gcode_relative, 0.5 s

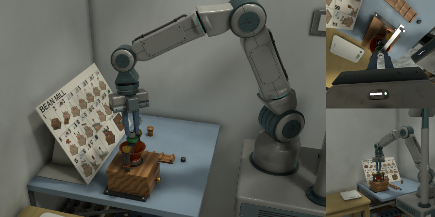R 504 189 203, -10 11 -99, -79 -61 1, 19. Camera 169 1090 767, 23 -86 -46, -97 -26 1

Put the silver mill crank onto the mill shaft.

G91 G1 X0.1 Y0.3 Z-6.8 A0.0 B0.0 C0.0 S0.0
